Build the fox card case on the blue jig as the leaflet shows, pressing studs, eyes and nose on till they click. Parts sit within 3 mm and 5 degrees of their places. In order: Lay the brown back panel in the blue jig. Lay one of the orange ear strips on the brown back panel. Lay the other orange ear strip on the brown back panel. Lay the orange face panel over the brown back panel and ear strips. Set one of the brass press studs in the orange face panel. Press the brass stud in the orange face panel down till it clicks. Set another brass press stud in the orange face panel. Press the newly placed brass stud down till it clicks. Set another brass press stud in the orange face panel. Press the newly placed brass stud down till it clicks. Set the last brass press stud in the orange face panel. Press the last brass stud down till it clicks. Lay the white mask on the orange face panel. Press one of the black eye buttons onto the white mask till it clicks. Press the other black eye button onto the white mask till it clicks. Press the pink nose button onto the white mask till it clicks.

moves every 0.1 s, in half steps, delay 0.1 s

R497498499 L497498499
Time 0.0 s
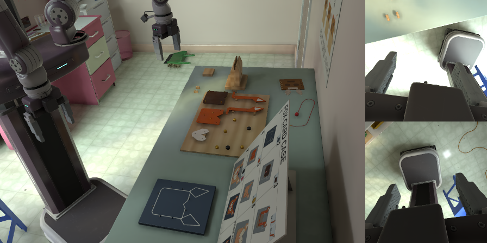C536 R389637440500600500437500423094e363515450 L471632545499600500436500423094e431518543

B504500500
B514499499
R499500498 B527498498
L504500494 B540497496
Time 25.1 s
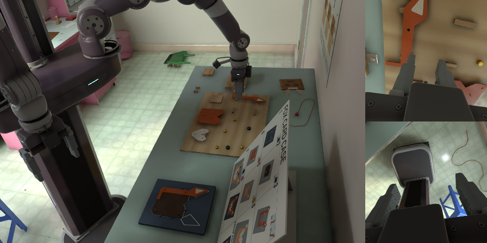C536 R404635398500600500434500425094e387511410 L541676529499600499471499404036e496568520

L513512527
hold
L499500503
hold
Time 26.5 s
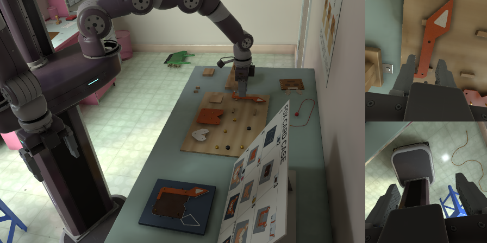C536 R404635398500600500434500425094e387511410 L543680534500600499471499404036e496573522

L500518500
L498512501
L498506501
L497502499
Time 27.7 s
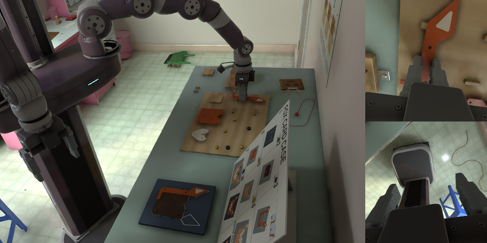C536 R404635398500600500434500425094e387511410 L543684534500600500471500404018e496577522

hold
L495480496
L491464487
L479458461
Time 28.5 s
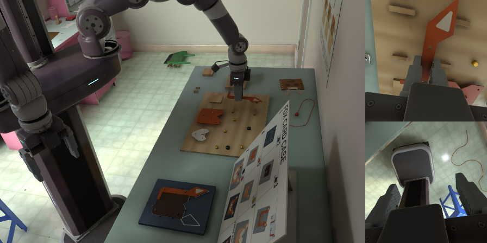C536 R404635398500600500434500425094e387511410 L534675516501600501471501404018e495560511

L441486395
L443488394498498501500
L443490394
L443492394
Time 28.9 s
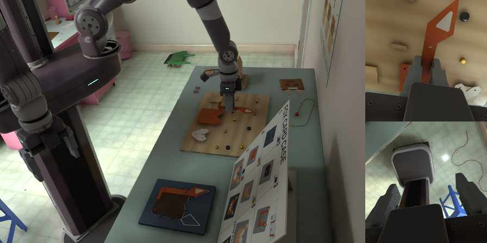C536 R404635398500600500434500425094e387511410 L523673495501600501472501404018e492553497

L443494394
L443494394
L440496394
L442498393
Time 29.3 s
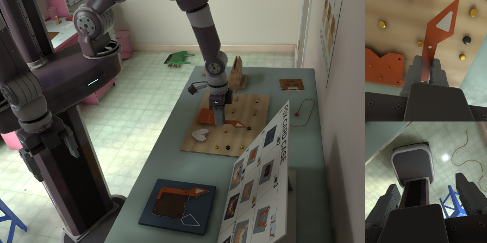C536 R404635398500600500434500425094e387511410 L511672474501600501472501404018e486549481

L440500394
L443500394
L443500394
L443502394
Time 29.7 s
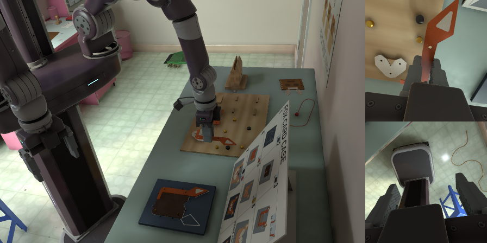C536 R404635398500600500434500425094e387511410 L500672452501600501472501404018e479549465

L442502393
L442504393496500502500
L443506394
L441508395
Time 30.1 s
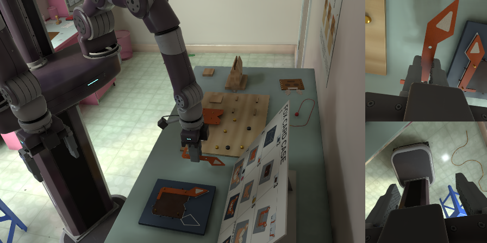C536 R404635398500600500434500425094e387511410 L488673431500600501472501404018e469552451

L441508395498498501500
L441510395
L444512396
L450516407
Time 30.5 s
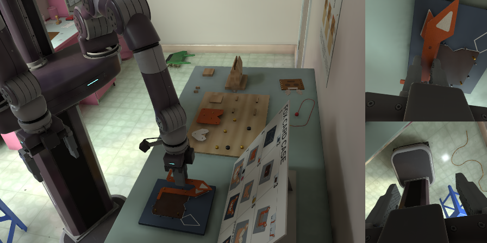C536 R404635398500600500434500425094e387511410 L476676409500600501473501404018e458558439

L455518417
L463516436
L474514453
L486510474
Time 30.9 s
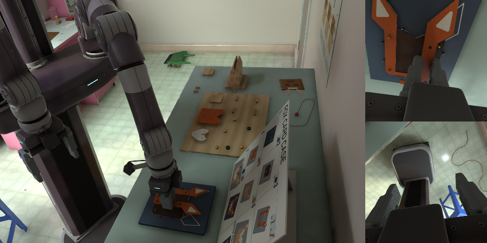C536 R404635398500600500434500425094e387511410 L469679395500600501473501404018e452566433

L493506488
L495502496
hold
hold
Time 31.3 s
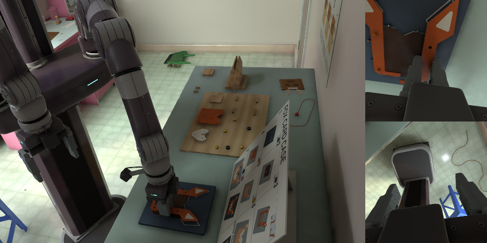C536 R404635398500600500434500425094e387511410 L468680393500600500473500404018e451568432

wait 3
L502498504
hold
L500498504
hold
hold
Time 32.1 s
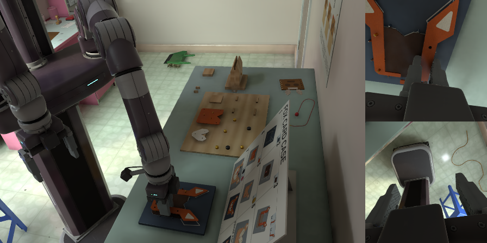C536 R404635398500600500434500425094e387511410 L468680394500600500473500404018e451567432

hold
L499504503
L499508503
L499508503
L498506501
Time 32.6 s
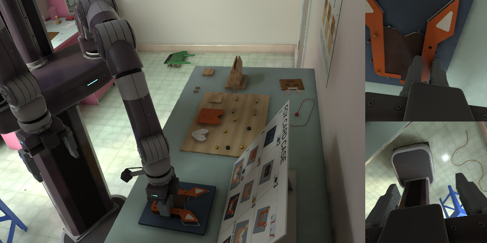C536 R404635398500600500434500425094e387511410 L468682394500600500473500404018e451569432

L498508501
L500510500
L501510502
L499508503
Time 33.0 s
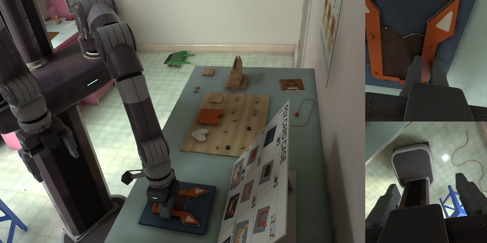C536 R404635398500600500434500425094e387511410 L468684394500600500473500404018e451571432

hold
L499498503
hold
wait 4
L498498501500500500510
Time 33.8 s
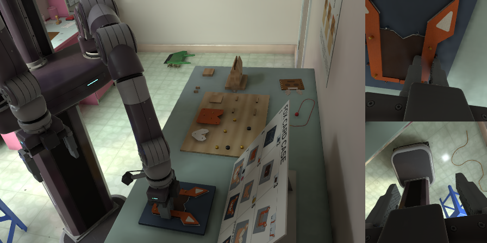C536 R404635398500600500434500425094e387511410 L468684394500600500473500404018e451571432

L498498501500500500509
hold
L501498502
hold
hold
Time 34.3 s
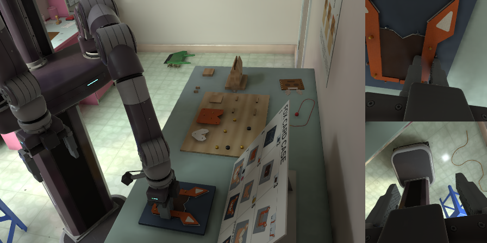C536 R404635398500600500434500425094e387511410 L468684394500600500473500404027e451571432

hold
hold
L499492503
L500476504
L503462519500504500500
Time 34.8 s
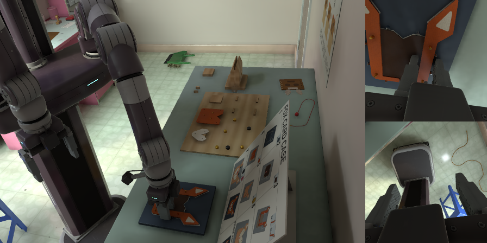C536 R404635398500600500434500425094e387511410 L468682394500600500473500404027e451569432

L513460545500516500500
L523464572500526500540
L530470589500532500540
L532476597500536500540
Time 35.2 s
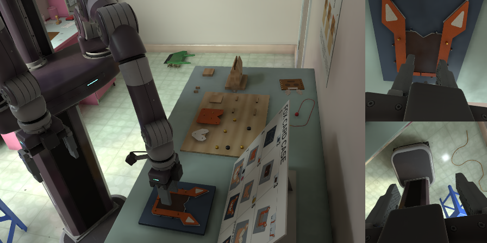C536 R404635398500600500434500425094e387511410 L472675406500600499458499409067e455557438

L532482601502538499527
L534486600502538499500
L534488600503540501500
L533490603503540501500
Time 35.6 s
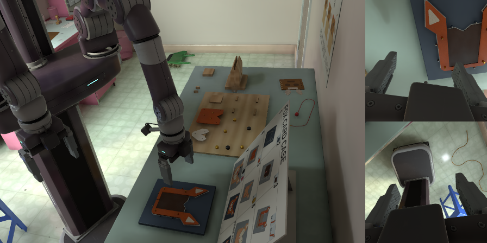C536 R404635398500600500434500425094e387511410 L479672427500600499434499425094e463550448

L533492603502538499500
L533496603502536499500
L532496601502538499500
L533498603502538499500
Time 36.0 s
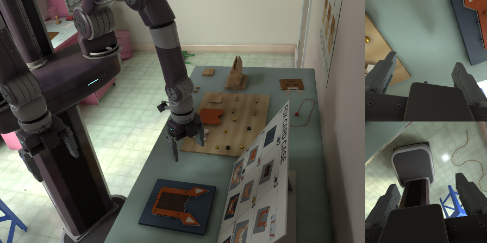C536 R404635398500600500434500425094e387511410 L486671447500600499416499445094e472546460

L533500603504538498500
L533500603504538498500
L531502604502538499500
L533504603502538499500
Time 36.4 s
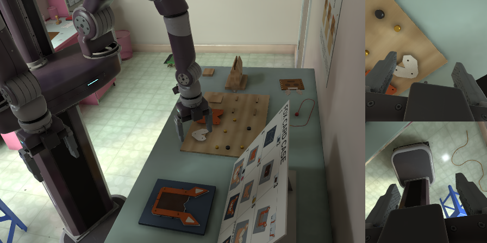C536 R404635398500600500434500425094e387511410 L493671468500600499404500470094e480545474

L533506603502538499500
L533508603502538499500
L535510602502538499500
L532514597502538499500
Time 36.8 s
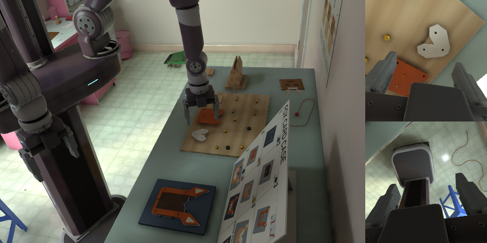C536 R404635398500600500434500425094e387511410 L500673488500600500400500497094e486547491

L527516588502538499500
Re502500499 L522518574502536499500e507524560
L516518555502532499500
L511514537502524499500
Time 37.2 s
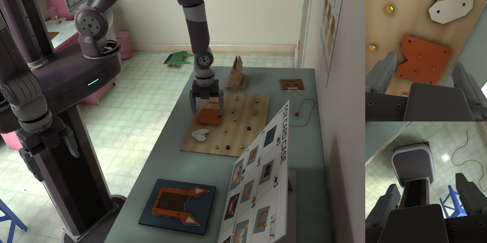C536 R404635398500600500434500425094e387511410 L505677503500600500403500523094e489551503

L505508522502514499500
L501504511
hold
hold
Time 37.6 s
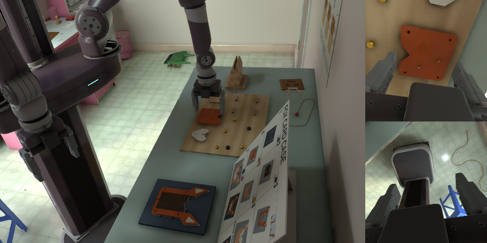C536 R404635398500600500434500425094e387511410 L506678506500600500404500529094e489553505

hold
hold
hold
L496498500
L495496498
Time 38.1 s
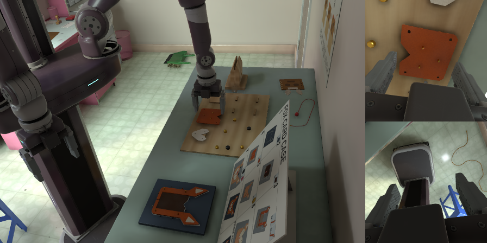C536 R404635398500600500434500425094e387511410 L506678506500600500404500529094e489553505

hold
L497498499
hold
hold
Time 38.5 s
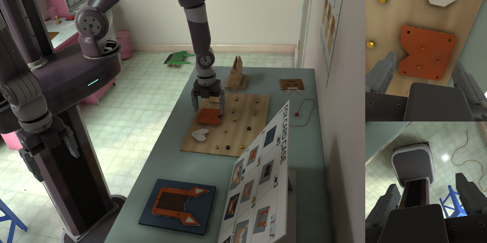C536 R404635398500600500434500425094e387511410 L506678506500600500404500529094e489553505

L498508501
L496518500
L496522500
L497520499
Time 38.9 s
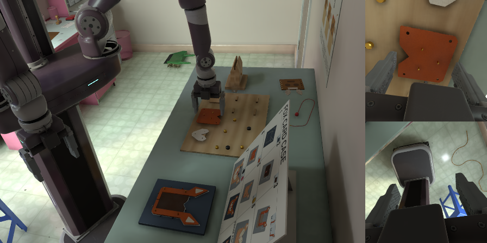C536 R404635398500600500434500425094e387511410 L506681506500600500404500529094e490556505

L498514501
L497508499
L497502499
L497500499
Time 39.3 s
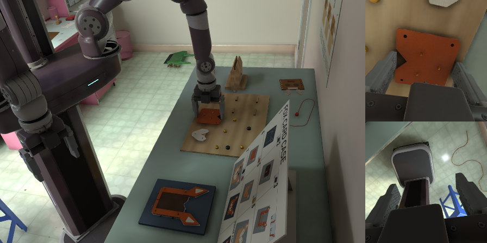C536 R404635398500600500434500425094e387511410 L506684506500600500404500529094e491558505

hold
L498498501499500498484
L498498501
hold
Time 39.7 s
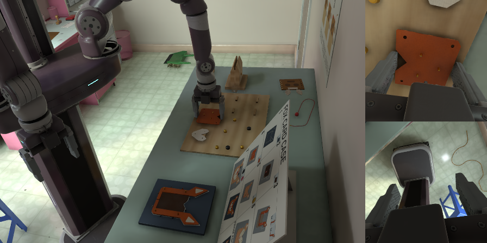C536 R404635398500600500434500425094e387511410 L506684506500600500404500529086e491558505

hold
L497498499500500500492
hold
hold
L496480497
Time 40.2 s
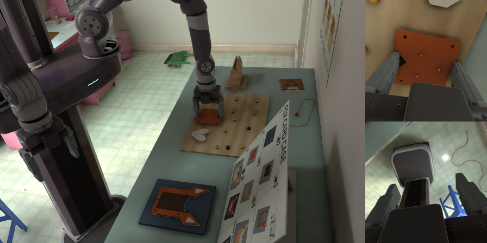C536 R404635398500600500434500425094e387511410 L506684506500600500404500529086e491558505

L494462489
L484456463
L474460432
L466468407
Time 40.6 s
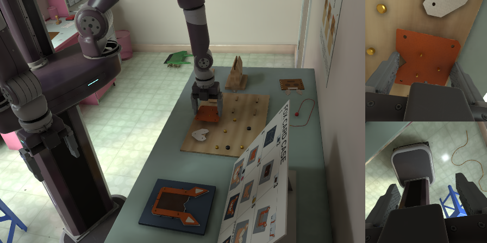C536 R404635398500600500434500425094e387511410 L503677499501600500404501529086e488551499

L462474396
L459482390
L458486389
L457490387498500501500
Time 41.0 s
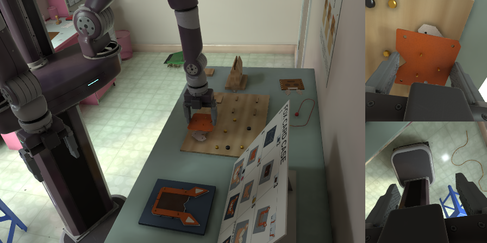C536 R404635398500600500434500425094e387511410 L495673477501600500404500529086e483547481

L459492386
L460496388498498501500
L460498388
L460500388
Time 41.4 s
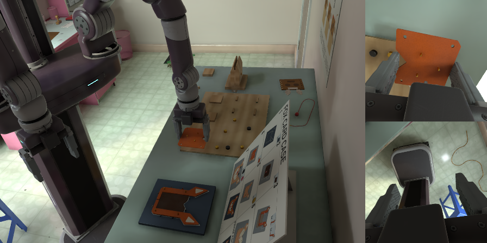C536 R404635398500600500434500425094e387511410 L487672454501600501404500528086e474546463

L458502389
L458506389
L458508389
L459510390
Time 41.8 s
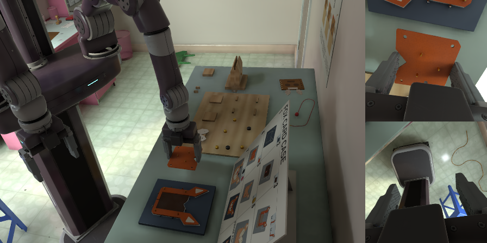C536 R404635398500600500434500425094e387511410 L479673431501600501404500528085e464550449

L460514392
L465518401498498501500
L469520414
L475520434
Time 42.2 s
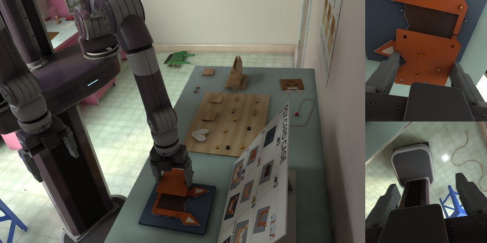C536 R404635398500600500434500425094e387511410 L472677411500600501404500527085e456558438

L481520453
L489514472
L493508488
L498502496498500501500
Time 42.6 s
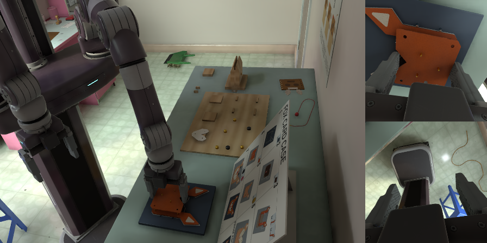C536 R404635398500600500434500425094e387511410 L469680404500600501404500527085e453563435

hold
hold
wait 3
L502498504
hold
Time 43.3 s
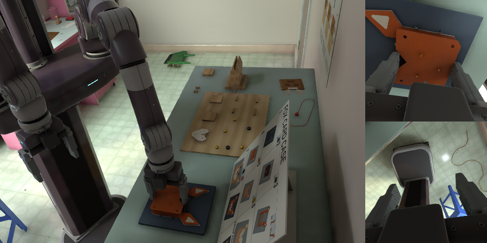C536 R404635398500600500434500425094e387511410 L469680404500600500404500527085e454563435

hold
hold
L498500501
L498506501
L498508501
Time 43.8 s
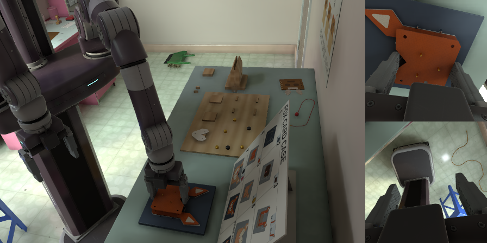C536 R404635398500600500434500425094e387511410 L470681404500600500404500527085e454563435

L499508503
L499508503
L499510503
L499510503
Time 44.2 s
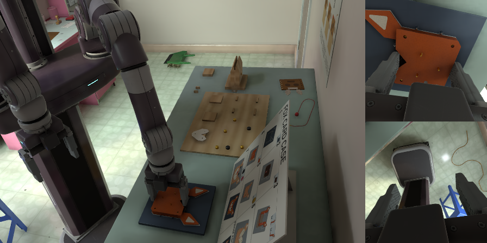C536 R404635398500600500434500425094e387511410 L470683404500600500404500527085e454565435

L498508501
L498506501
L499498503
hold
